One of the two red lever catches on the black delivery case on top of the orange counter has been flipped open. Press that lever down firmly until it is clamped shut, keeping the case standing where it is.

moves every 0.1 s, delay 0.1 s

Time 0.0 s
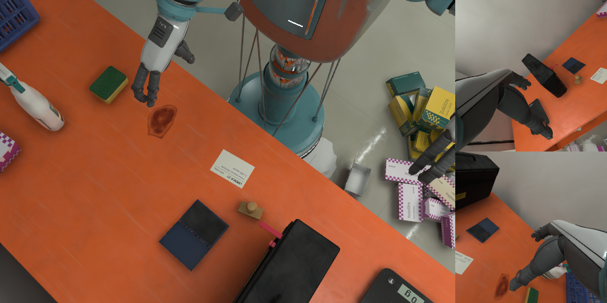C570 R468662341500600500436500423096t515488623i521606624m504606625e444633419 L578641302500600500564500577096t515512623i521394624m504394625e644639341

hold
Lt500501499i500498499
Lt500508497i500491496m500495498
Lt499515492i500485491m500486492
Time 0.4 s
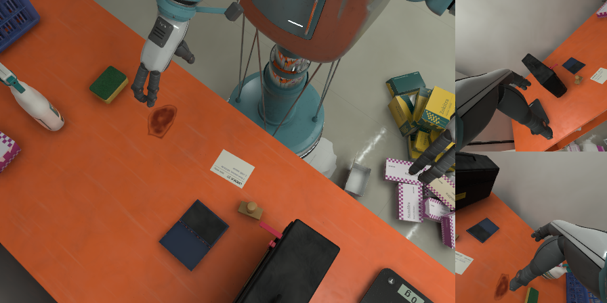C570 R468662341500600500436500423096t515488623i521606624m504606625e444633419 L578641302500600500564500577096t515512623i521394624m504394625e644639341

Lt501520487i500479485m500484489
Lt501517487i500484488m500485489
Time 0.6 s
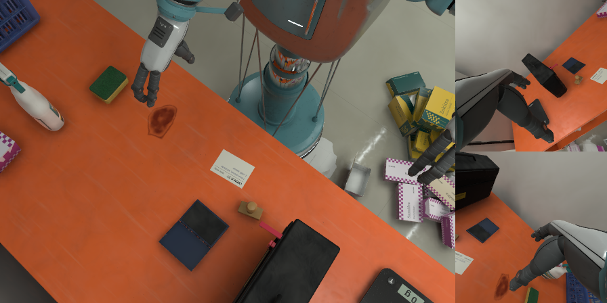C570 R468662341500600500436500423096t515488623i521606624m504606625e444633419 L578641302500600500564500577096t515520620i521387621m504388623e644639341

Lt500510491i500490491m500491492
Li500495495m500492493
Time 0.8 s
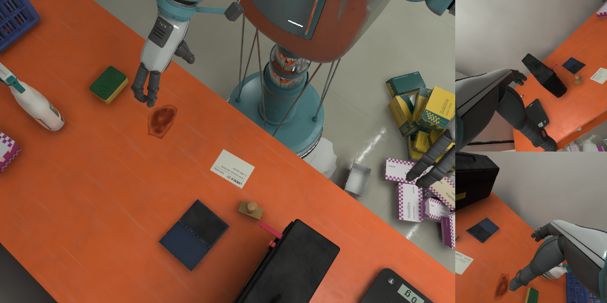C570 R468662341500600500436500423096t515488623i521606624m504606625e444633419 L578641302500600500564500577096t516531612i521375612m504377615e644639341

Lt499501497
Lt500499500i500501501m500499500
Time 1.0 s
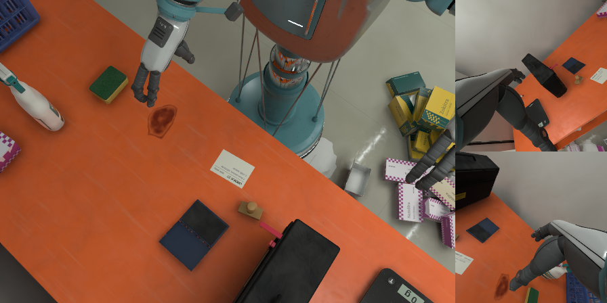C570 R468662341500600500436500423096t515488623i521606624m504606625e444633419 L578641302500600500564500577096t515536607i521371608m504372610e644639341

L496508498499497503500t500495504i500505504m500505504
L489521496497492509500t500496505i500505505
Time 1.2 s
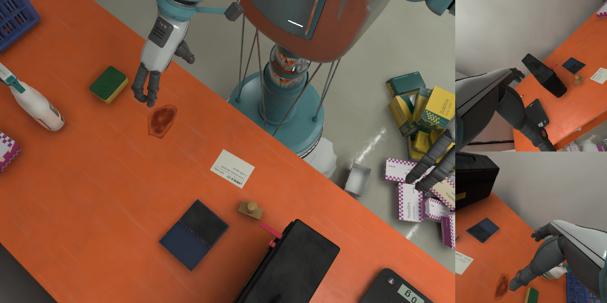C570 R468662341500600500436500423096t515488623i521606624m504606625e444633419 L578641302500600500564500577096t515536606i521370607m504370609e644639341

L485529494496488513500t500496504i500505504m500505504
L485530493496487514500t500497503i500504503m500503503
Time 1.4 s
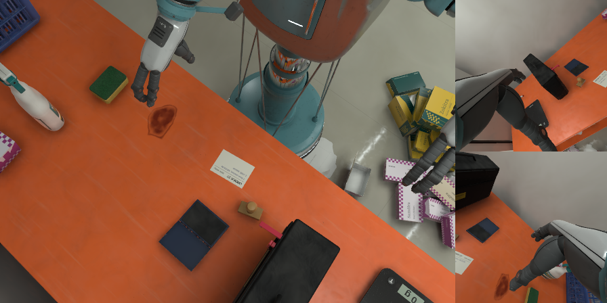C570 R468662342500600500436500423096t515488623i521606624m504606625e444633419 L576645301495600498560505580096t515533610i521374611m504374612e644646340

L485527493497487513500t500498501i500502501m500499500
L485526493497487513500t500495503i500506503m500502501
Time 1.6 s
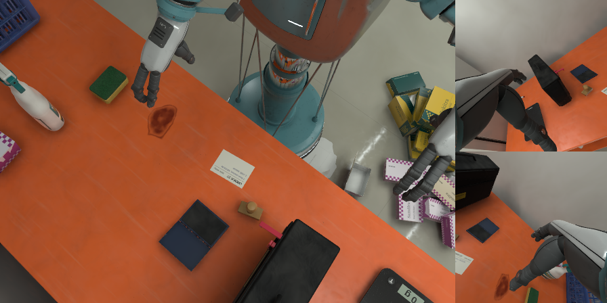C570 R469662341500600500436500423096t515488623i521606624m504606625e444633419 L572651299485599494551513585096t515531612i521377613m504376614e641658339

L486524492496487513500t500499500i500500501m500501500
L487523491496487513500t500498501i500502501m500503501
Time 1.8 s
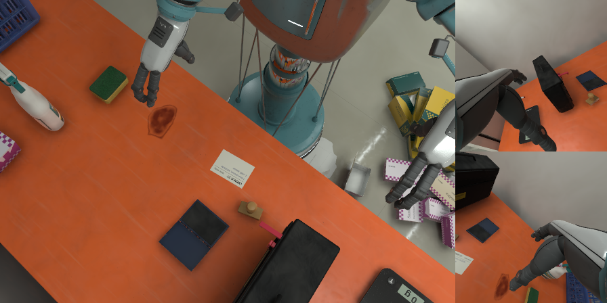C570 R468662342500600500436500423096t515488623i521606624m504606625e444633419 L568657297476597490541519589096t515529613i521379614m504376614e639667340

L488521491496487513500t500491505i500506503m500505502
L488520492496487513500t500501500i500501500m500500501
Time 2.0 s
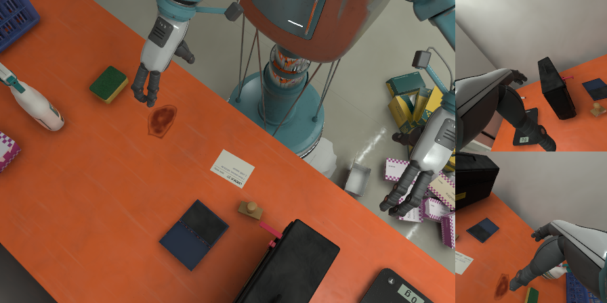C570 R468662341500600500436500423096t515488623i521606624m504606625e444633419 L565661295468594485530526592096t515528613i521379614m504378614e637675341

L489518492496487513500t500497501i500502501m500501500
L490517492496487513500t500505497i500495497m500497499
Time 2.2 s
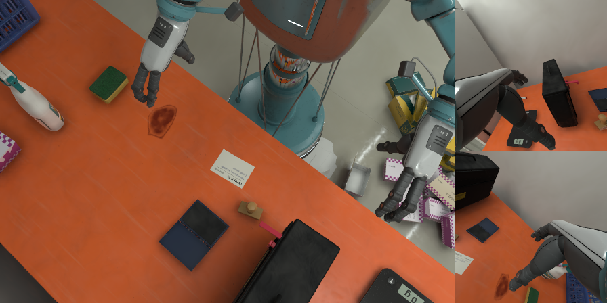C570 R468662341500600500436500423096t515488623i521606624m504606625e444633419 L563665293461590479519530593096t515524616i521383616m504380616e635681344

L490516492496487513500t500504498
L491514493496487513500i500496498
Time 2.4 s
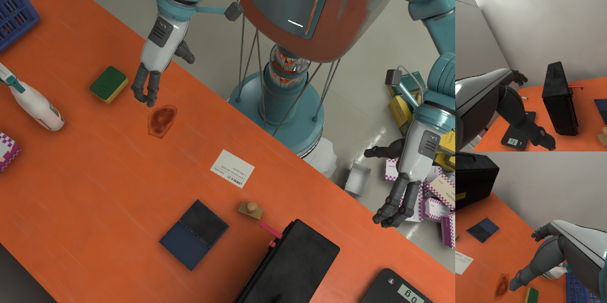C570 R468662341500600500436500423096t515488623i521606624m504606625e444633419 L560669291455585472507534594096t515525615i521382615m504379615e633688347

L492513493496487513500
L492512493496487514500e484525516
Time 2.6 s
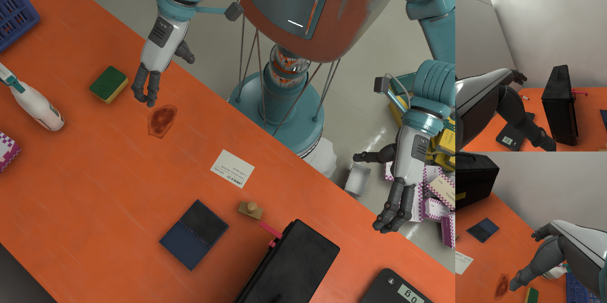C570 R468662341500600500436500423096t515488623i521606624m504606625e444633419 L558672289450579465494537593096t515528614i521378613m504377615e630693350

L492511493496487514500
L493510494496487513500
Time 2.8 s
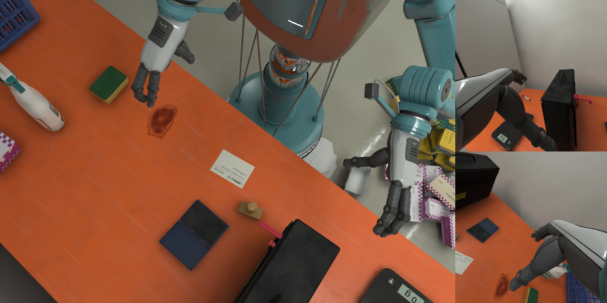C570 R468662341500600500436500423096t515488623i521606624m504606625e444633419 L556674288446573458482538591096t515529613i521378613m504377615e626699353

L494509495496486513500
L495509496495486513500
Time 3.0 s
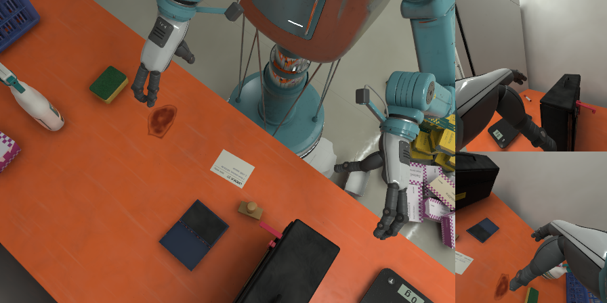C570 R469662341500600500436500423096t515488623i521606624m504606625e444633419 L555676286444566451469538587096t515529613i521378613m504377615e622704357

L495508496496487513500
L495508497496487513500
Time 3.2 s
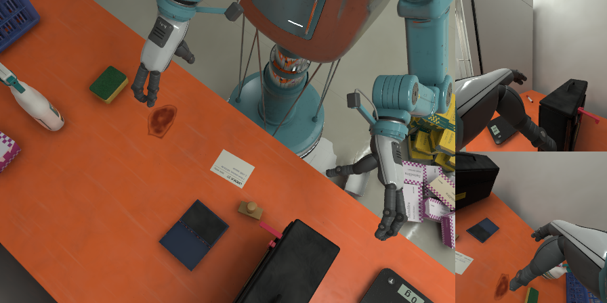C570 R468662341500600500436500423096t515488623i521606624m504606625e444633419 L553677285443559443457538582096t515529613i521378613m504377615e616709361

L495507497496487513500
L495507498496487513500
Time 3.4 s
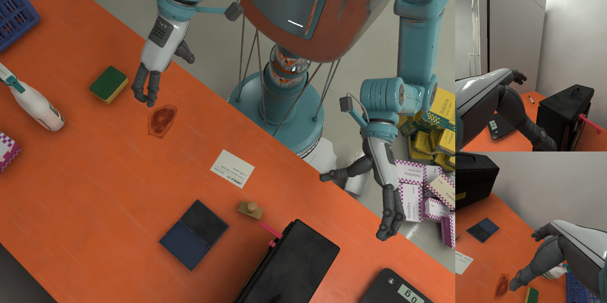C570 R469662341500600500436500423096t515488623i521606624m504606625e444633419 L552679284443552436446535577096t515529613i521378613m504377615e610713365

L495506499496487513500e470512520
L495506500496487513500e475508516
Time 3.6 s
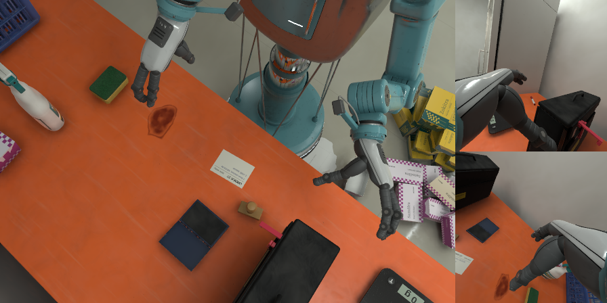C570 R468662341500600500436500423096t515488623i521606624m504606625e444633419 L551680283445545430436531570096t515529613i521378613m504377615e603716370

L495506501496487513500e480505511
L495505502496487513500e483503506
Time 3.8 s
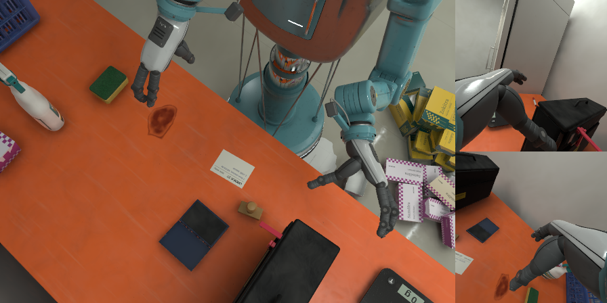C570 R468662341500600500436500423096t515488623i521606624m504606625e444633419 L550681283448537423427527563096t515529613i521378613m504377615e598718373

L494505503496486513500e484502503
L494505504496486514500e485500500
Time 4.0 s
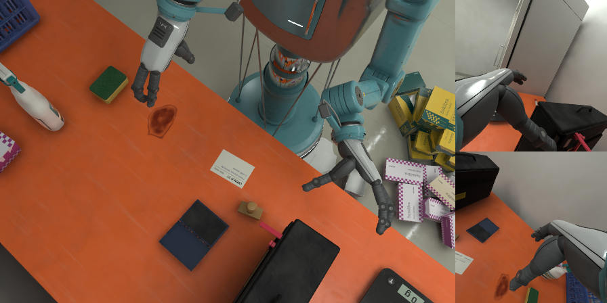C570 R468662341500600500436500423096t515488623i521606624m504606625e444633419 L549682283452530418419521555096t515529613i521378613m504377615e594719375

L494504504496488512500e488499497
L495503504497491510500e492499494
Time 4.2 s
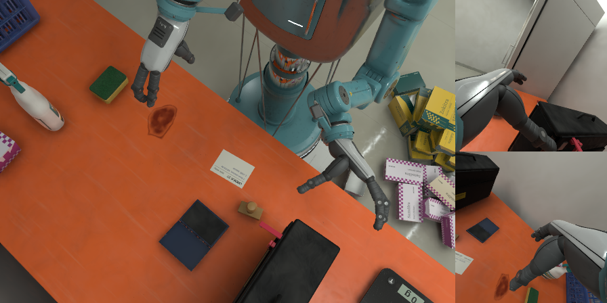C570 R468662341500600500436500423096t515488623i521606624m504606625e444633419 L548683284458523412412514545096t515529613i521378613m504377615e591719375

L496503503498493507500e496498493
L497502502499495505500e498498493
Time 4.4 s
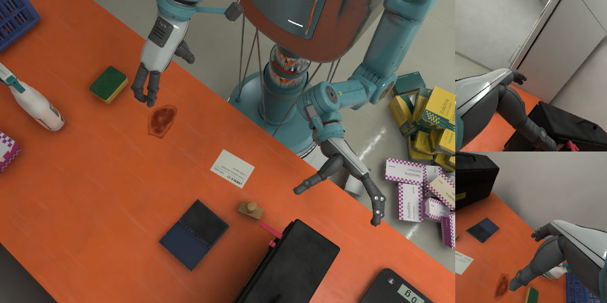C570 R468662341500600500436500423096t515488623i521606624m504606625e444633419 L547683285463518409408508539096t515529613i521378613m504377615e589719374

L498501501499498503500
hold
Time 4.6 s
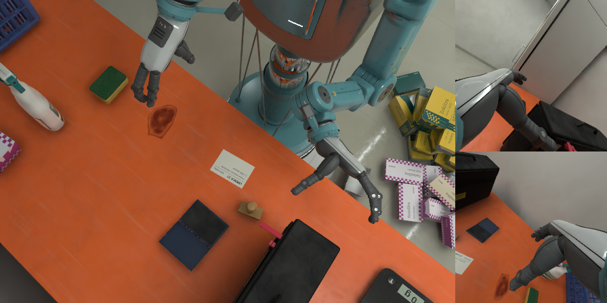C570 R468661341500600500436500423096t515488623i521606624m504606625e444633419 L547684285466516407406505535096t515529613i521378613m504377615e588718373

L500500500500500500500
hold
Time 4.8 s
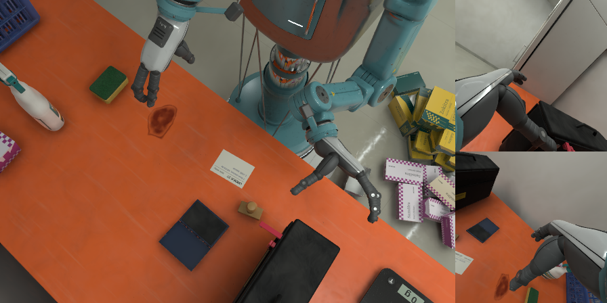C570 R468662341500600500436500423096t515488623i521606624m504606625e444633419 L547684285467515407406504534096t515529613i521378613m504377615e588718372

hold
L494500492e499496487
L488501482e497492476
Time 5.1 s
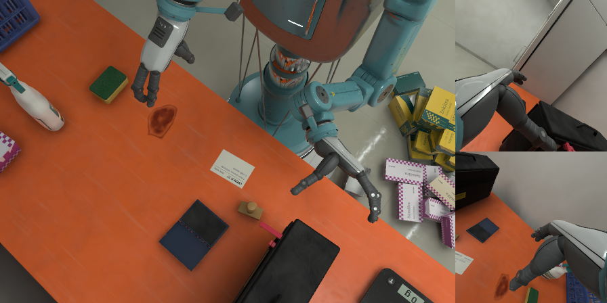C570 R468662341500600500436500423096t515488623i521606624m504606625e444633419 L546684285467515407406504534096t515529613i521378613m504377615e588718372

L484501475501499500500e490490475
L483502472e484490479
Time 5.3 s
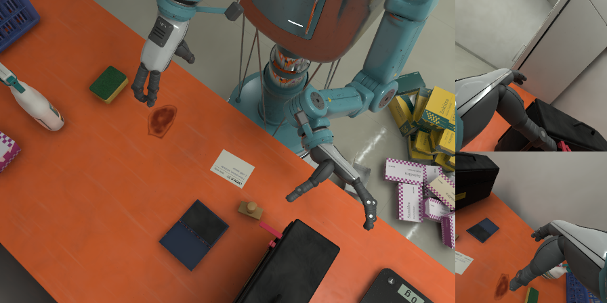C570 R468662341500600500436500423096t515488623i521606624m504606625e444633419 L544684280467515407406504534096t515529613i521378613m504377615e588717368

L483503474e484492483
L485505477
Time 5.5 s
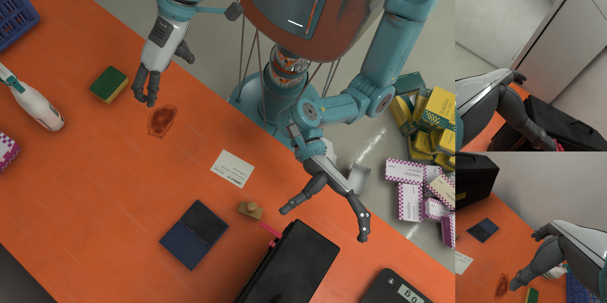C570 R468662341500600500436500423096t515488623i521606624m504606625e444633419 L540684274468515407406504533096t515529613i521378613m504377615e584715363

L488509482500501500500
L491513488
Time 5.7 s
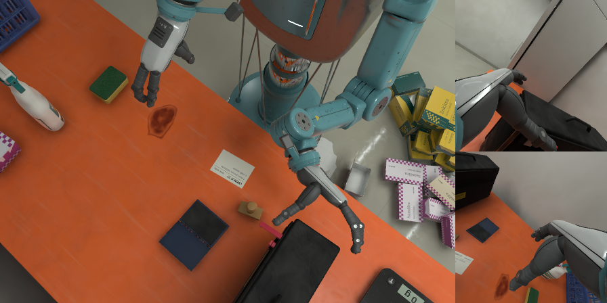C570 R468662341500600500436500423096t515488623i521606624m504606625e444633419 L537685270468515407406504533096t515529613i521378613m504377615e581713360

L495519494
L497523497
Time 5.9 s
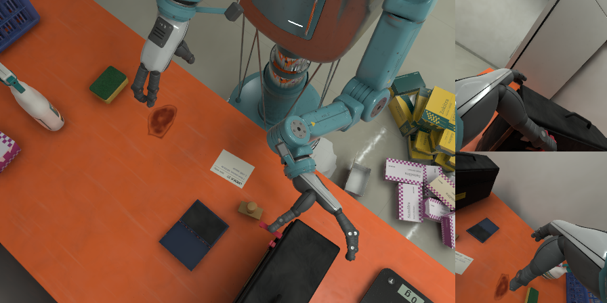C570 R468662341500600500436500423096t515488623i521606624m504606625e444633419 L535688268467515407406504534096t516529613i521378613m504377615e580713359

L499526498
L500525499
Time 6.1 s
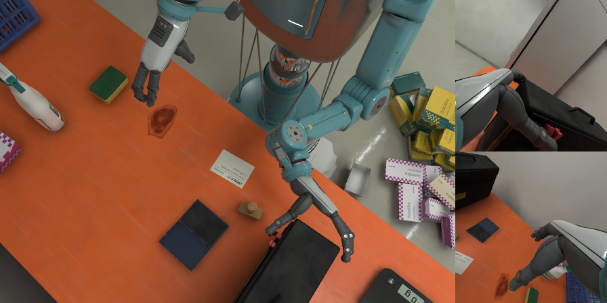C570 R468661342500600500436500423096t515488623i521606624m504606625e444633419 L535694267467515407406504534096t516529613i521378613m504377615e580713360

L498519501t498499500
L497513503
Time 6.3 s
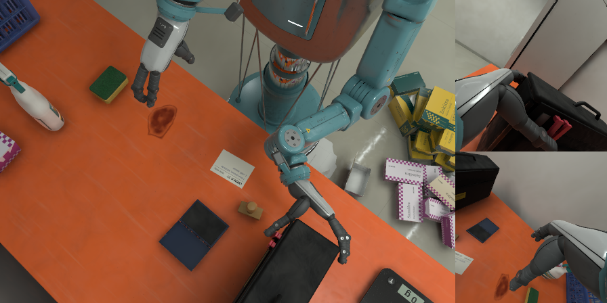C570 R468662341500600500436500423096t515488623i521606624m504606625e444633419 L535699267467515407406504534096t516529613i521378613m504377615e581714361

L497506502
hold
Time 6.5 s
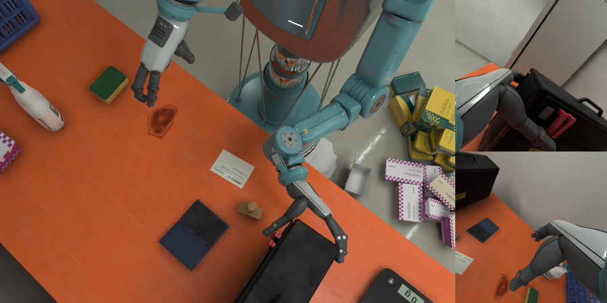C570 R468662341500600500436500423096t515488623i521606624m504606625e444633419 L534701268467515407406504534096t515529613i521378613m504377615e581714362

Lt501500500
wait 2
Lt500497502m500505504
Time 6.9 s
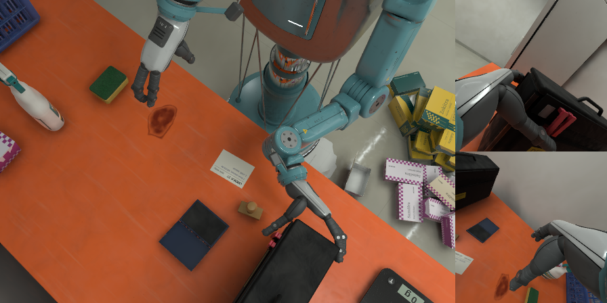C570 R469662341500600500436500423096t515488623i521606624m504606625e444633419 L534701268467515407406504534096t515529613i521377613m504377615e580714362

hold
Lt500497502m500505504
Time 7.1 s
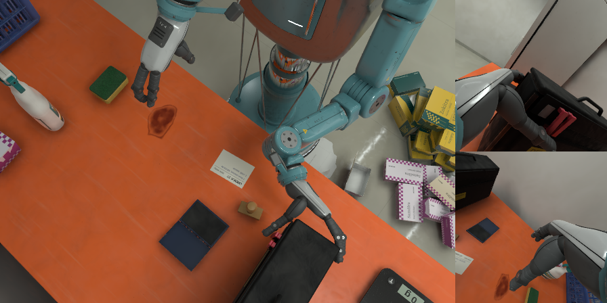C570 R469662341500600500436500423096t515488623i521606624m504606625e444633419 L534701268467515407406504534096t515527614i521377613m504379617e580714362

Lt500498501m500506503
L500501500t500503498m500506503
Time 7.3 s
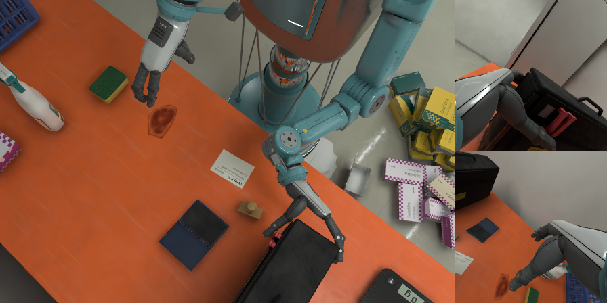C570 R469662341500600500436500423096t515488623i521606624m504606625e444633419 L534701268467515407406504534096t515526615i521377613m504382619e580714363

Lm500505503
Lm500504503
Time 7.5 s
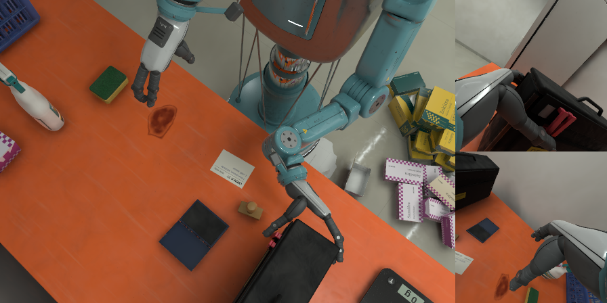C570 R469662341500600500436500423096t515488623i521606624m504606625e444633419 L534701268467515407406504534096t515527614i521377613m504386621e580714363

Lt500495503i500504502m500501500
Lt501481508i500512505m500506500
Lt501469511i499520508m500512501
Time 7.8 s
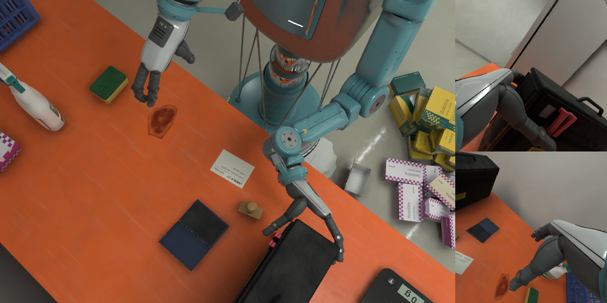C570 R469662341500600500436500423096t515488623i521606624m504606625e444633419 L534701268467515407406504534096t515528614i521378613m504387622e581714363

Lt502468509i499521507m500513501
Lt502469508i499521507m500514502
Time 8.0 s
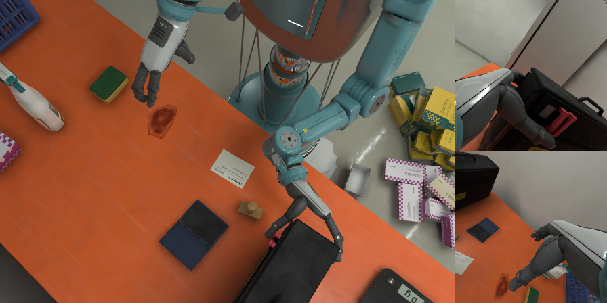C570 R469662342500600500436500423096t515488623i521606624m504606625e444633419 L534701268467515407406504534096t515522617i521382615m504389621e581714363

Lt502470507m500514503
hold
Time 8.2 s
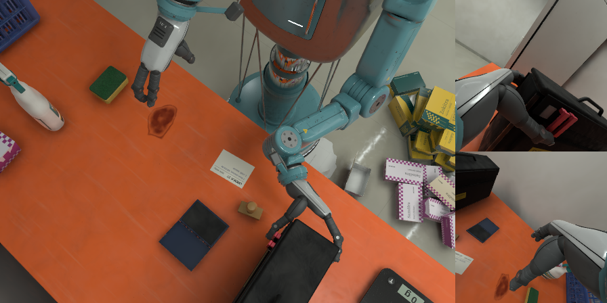C570 R469662342500600500436500423096t515488623i521606624m504606625e444633419 L534701268467515407406504534096t515519619i521384616m504390622e581714363

Lm500513502
hold
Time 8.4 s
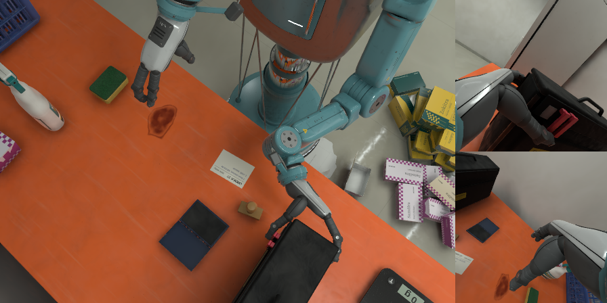C570 R469662342500600500436500423096t515488623i521606624m504606625e444633419 L534701268467515407406505534096t515520619i521385616m504391622e581714363

hold
Lt501482506i500508504m500506501
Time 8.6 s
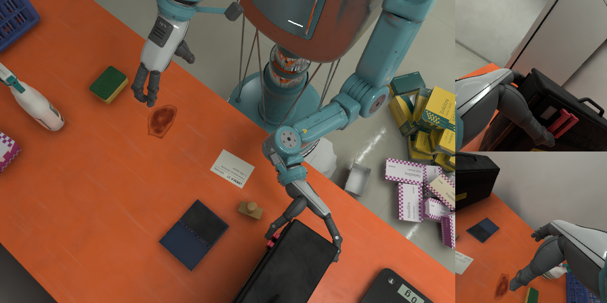C570 R468662342500600500436500423096t515488623i521606624m504606625e444633419 L534701268467515407406505534096t515521619i521386617m504392623e581714363

Lt500499500i500500501m500500501
Lt499500499i500499499m500499499
Lt501501499i500499499m500498499
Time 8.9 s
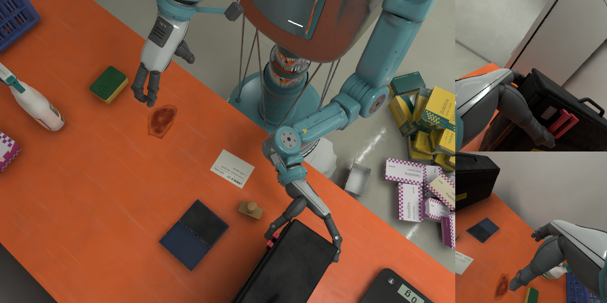C570 R468662341500600500436500423096t515488623i521606624m504606625e444633419 L534701268467515407406504534096t515522618i521384616m504391623e581714363

Lt506502499i500499498m500498498
Lt500502499i500498498m500497498
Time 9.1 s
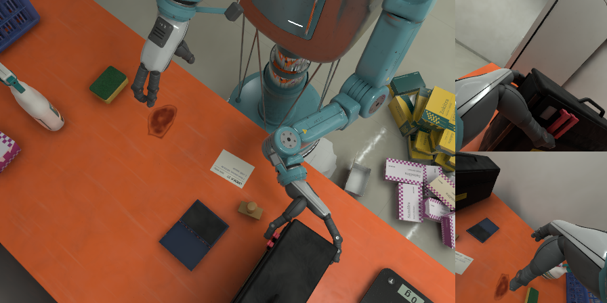C570 R468662341500600500436500423096t515488623i521606624m504606625e444633419 L534701268467515407406504534096t515523617i521383615m504390622e580714363

Lt500509493i500492494m500487491
Lt495508493i500490494m500486491
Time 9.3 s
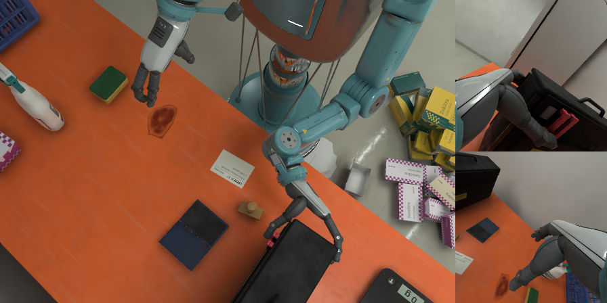C570 R468662341500600500436500423096t515488623i521606624m504606625e444633419 L534701268467515407406504534096t518524617i521382614m504388621e580714363

Lt498505495i500492495m500489492
Lt500502497i500495497m500494496
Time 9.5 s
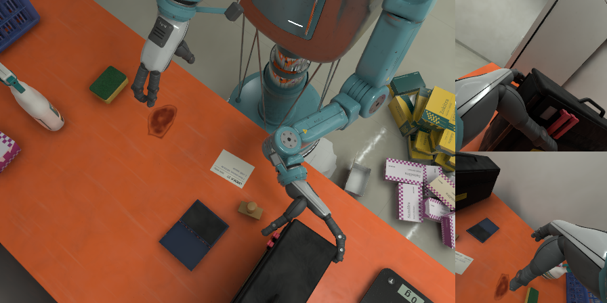C570 R468662341500600500436500423096t515488623i521606624m504606625e444633419 L534701268467515407406504534096t515531612i521376610m504378614e580714363

Li500499500
L501500501i500501502m500499500
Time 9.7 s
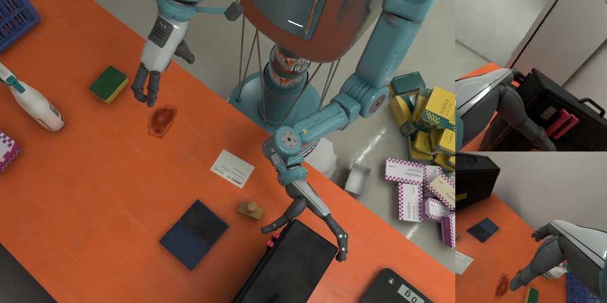C570 R468662341500600500436500423096t515488623i521606624m504606625e444633419 L534701268467515407406504534096t514533610i521372608m504374611e580714363

L503500505i500502502
L507500509e509502504
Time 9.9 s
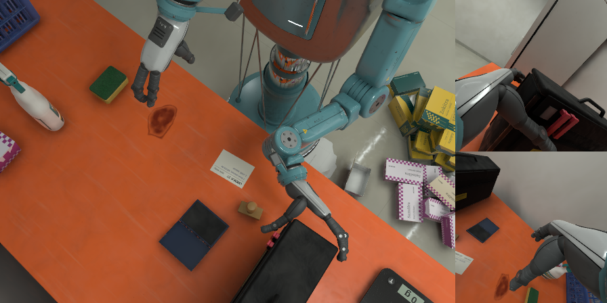C570 R468662341500600500436500423096t515488623i521606624m504606625e444633419 L534701268467515407406504534096t515533609i521372608m504373611e581714363

L512499516e515505508
L517499524e520507515
